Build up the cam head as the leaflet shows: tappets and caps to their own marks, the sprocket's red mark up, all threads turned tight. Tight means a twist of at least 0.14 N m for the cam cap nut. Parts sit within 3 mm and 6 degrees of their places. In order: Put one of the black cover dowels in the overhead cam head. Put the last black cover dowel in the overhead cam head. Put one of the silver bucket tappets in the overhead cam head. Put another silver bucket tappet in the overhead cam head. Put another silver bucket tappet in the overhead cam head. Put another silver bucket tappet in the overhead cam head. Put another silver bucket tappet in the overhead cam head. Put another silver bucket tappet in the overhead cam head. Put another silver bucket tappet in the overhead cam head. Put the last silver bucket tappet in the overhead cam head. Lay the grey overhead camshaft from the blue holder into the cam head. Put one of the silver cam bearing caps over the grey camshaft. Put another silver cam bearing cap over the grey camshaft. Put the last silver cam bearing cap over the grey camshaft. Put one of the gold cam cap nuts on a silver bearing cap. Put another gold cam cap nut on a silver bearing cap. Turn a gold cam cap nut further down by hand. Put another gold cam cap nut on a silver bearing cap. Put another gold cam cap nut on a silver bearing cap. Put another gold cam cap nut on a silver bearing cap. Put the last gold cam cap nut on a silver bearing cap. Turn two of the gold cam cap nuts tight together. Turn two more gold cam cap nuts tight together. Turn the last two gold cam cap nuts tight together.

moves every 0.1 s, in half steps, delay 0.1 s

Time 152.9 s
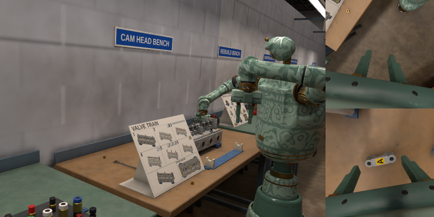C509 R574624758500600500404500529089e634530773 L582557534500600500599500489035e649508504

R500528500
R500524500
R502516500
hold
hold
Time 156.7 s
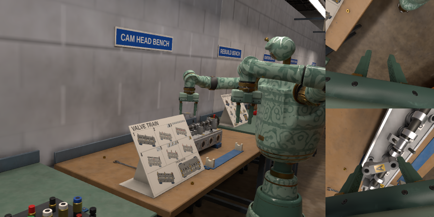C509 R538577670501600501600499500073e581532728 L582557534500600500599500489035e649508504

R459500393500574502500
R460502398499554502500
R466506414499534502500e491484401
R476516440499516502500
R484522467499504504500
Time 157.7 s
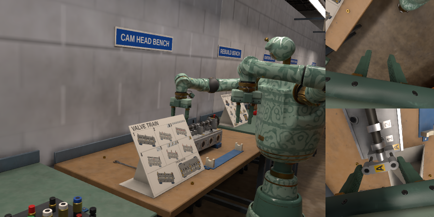C509 R526581638500600500581500441073e575533691 L582557534500600500599500489035e649508504

hold
hold
R502498501
hold
R502500501
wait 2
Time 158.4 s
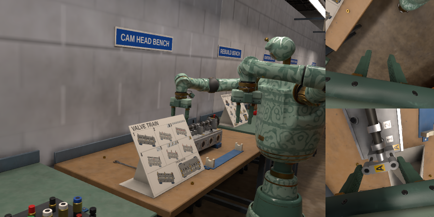C509 R526581638500600500581500441073e574533691 L582557534500600500599500489035e649509504

hold
R504500499
R505504497
R503506497
R501506498
R502512500
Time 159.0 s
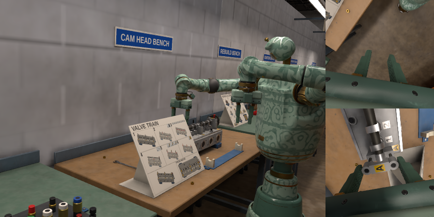C509 R526583638500600500581500441073e575533691 L582557534500600500599500489035e649509504

R502520501
R502522501
R500520500
R500518500
R502518500
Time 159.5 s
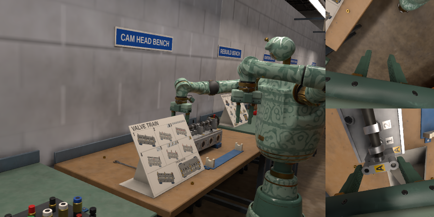C509 R526588638500600500581500441073e575536691 L582557534500600500599500489035e649509504

R502516501
R500514502
R500508500
hold
hold
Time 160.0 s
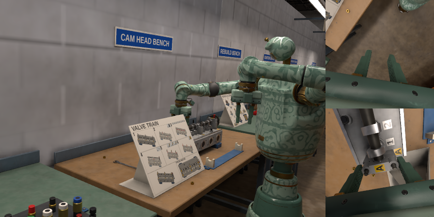C509 R526592638500600500581500441073e575539691 L582557534500600500599500489035e649508504

hold
hold
R500500502500500500513
hold
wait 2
R502484500
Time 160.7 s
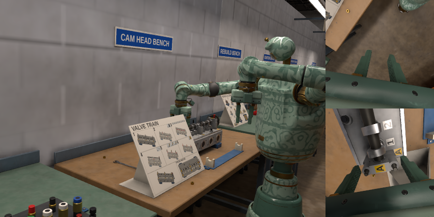C509 R526592638500600500581500441086e575539691 L582557534500600500599500489035e649509504

R502458500
R502436510
R503422524
R506432552500496500500
R510462586500490500500
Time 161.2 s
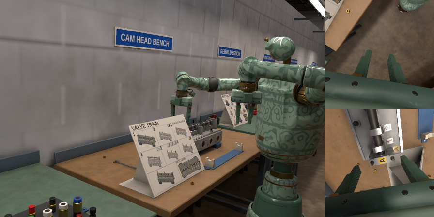C509 R527577641500600500581500442086e574532694 L582557533500600500599500489035e649509504

R511492608500480500500
R513514616500470498500
R513530618500460498503
R513538616500452498500
R514542614501448498500
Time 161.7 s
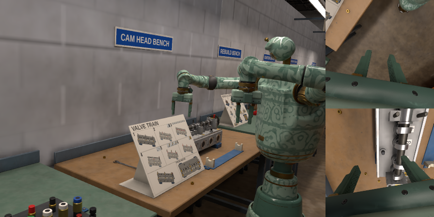C509 R530579671500600499594500466089e578531722 L582557534500600500599500489035e649509504

R514544614502446500500
R512546612500446500500
R511546610500446500500
R512546612502446500500
R513546610502448500500
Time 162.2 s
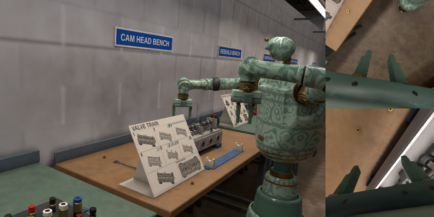C509 R533591703500600500598500518089e590534744 L582557534500600500599500489035e649509504

R513546610500448500500
R512544612500446500500
R511544610500446500500
R511546610500448500500
R511544610500452502500
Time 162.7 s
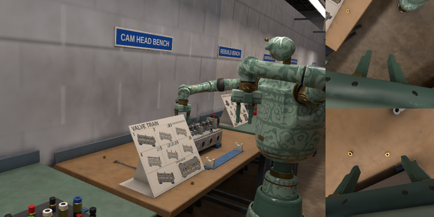C509 R537605733501600499577500564089e603536756 L582557534500600500599500489035e649509504

R511544610500456502500
R512546606500466500500
R512544594502480500500
R508542568502488501500
R504540542
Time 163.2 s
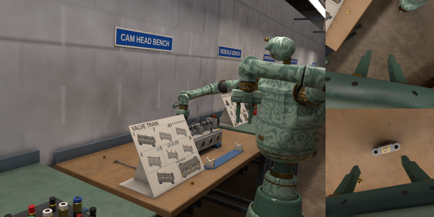C509 R540617762501600500553500585089e608539760 L582557534500600500599500489035e649509504

R503528520
R501512506
hold
R500498498500500500500
hold
hold
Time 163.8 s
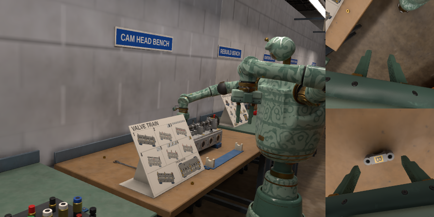C509 R540622765500600500552500585089e608542759 L582557534500600500599500489035e649508504

hold
hold
R500500498
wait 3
R499508502
R497520503
